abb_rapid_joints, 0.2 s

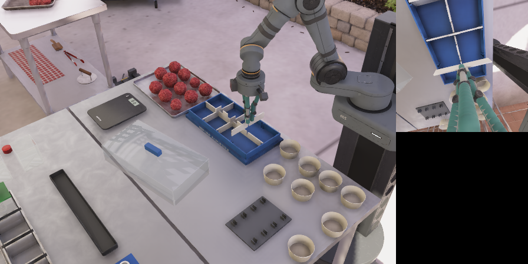R joints 58 -23 15 130 -10 41 15, 366 -287 113, 0 0 -100, -87 -49 0, 9. Torso joints 784. Base. Camera 1218 541 1092, -44 -60 -66, -78 62 -5
MoveAbsJ [57.9,-23.1,15.2,129.9,-10.3,40.8,15.1], vmax, fine, tool0;
g_MoveTo 8.9;
Set_torso [784.0];
Set_base [0.0,0.0,0.0];

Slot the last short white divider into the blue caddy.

MoveAbsJ [57.9,-22.9,17.0,131.1,-9.3,37.2,15.8], vmax, fine, tool0;
g_MoveTo 6.4;
